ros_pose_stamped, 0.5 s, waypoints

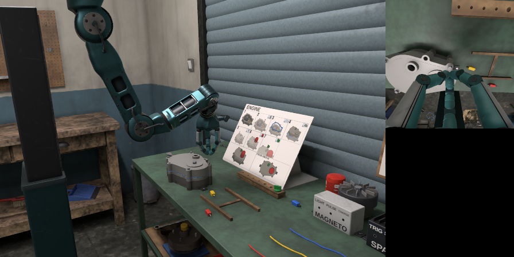R 472 19 141, 0 1 -100, -47 -88 -1, 0, tips 0 -8 153, 7 4 153, -6 4 151. Base. Camera -109 -996 520, 44 87 -24, 89 -46 -5
pose: {position: {x: 0.4720, y: 0.0190, z: 0.1415}, orientation: {x: -0.971, y: 0.240, z: 0.000, w: 0.003}}
gripper: {position: 0.0000}
thumb: {thumb_x: 0.0000, thumb_y: -0.0083, thumb_z: 0.1527}
index: {index_x: 0.0071, index_y: 0.0041, index_z: 0.1529}
middle: {middle_x: -0.0064, middle_y: 0.0037, middle_z: 0.1514}
base: {forward: 0.0000, left: 0.0000, turn_left: 0.000}

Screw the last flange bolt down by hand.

pose: {position: {x: 0.4706, y: 0.0195, z: 0.1061}, orientation: {x: -0.999, y: -0.039, z: 0.002, w: 0.000}}
thumb: {thumb_x: 0.0000, thumb_y: -0.0049, thumb_z: 0.1510}
index: {index_x: 0.0018, index_y: 0.0009, index_z: 0.1501}
middle: {middle_x: -0.0040, middle_y: 0.0025, middle_z: 0.1497}
